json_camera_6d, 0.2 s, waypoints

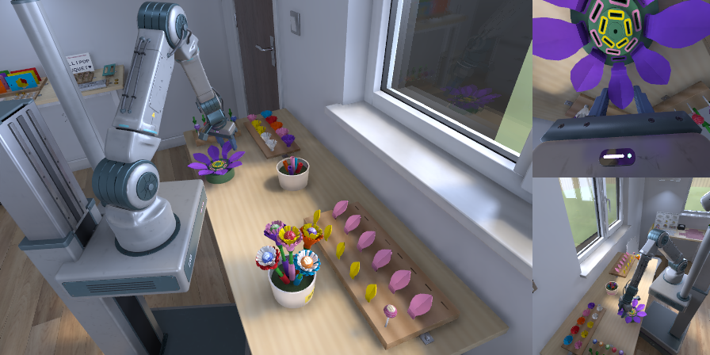R -148 -126 1289, 22 58 79, -89 -21 40, 44. Base. Camera 704, -9 -80 -59
{"arm": {"position": [-0.148, -0.126, 1.289], "rotation": [-0.391, 0.791, -0.471, -0.895, -0.206, 0.397], "gripper": 0.044}, "base": [0.000, 0.000, 0.000]}

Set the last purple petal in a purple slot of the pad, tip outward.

{"arm": {"position": [-0.149, -0.122, 1.290], "rotation": [-0.398, 0.789, -0.468, -0.891, -0.211, 0.402], "gripper": 0.043}, "base": [0.000, 0.000, 0.000]}
